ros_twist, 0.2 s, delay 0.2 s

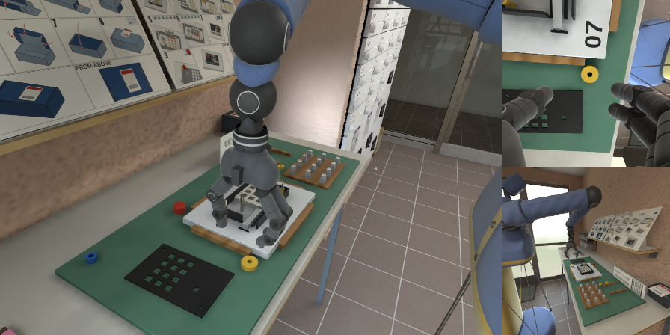R 534 32 114, -1 0 -100, -100 -1 1, 76, tips 0 -57 177, 15 41 171, -15 42 172. Base. Camera 289 493 522, 41 -79 -46, -87 -49 6

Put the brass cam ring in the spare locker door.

twist: {linear: {x: -0.003, y: 0.005, z: -0.071}, angular: {x: 0.00, y: 0.00, z: 0.00}}
gripper: {position: 0.049}
thumb: {thumb_x: 0.000, thumb_y: 0.040, thumb_z: -0.055}
index: {index_x: 0.000, index_y: -0.007, index_z: 0.000}
middle: {middle_x: 0.000, middle_y: -0.008, middle_z: -0.002}
cmd_vel: {linear: {x: 0.000, y: 0.000}, angular: {z: 0.00}}
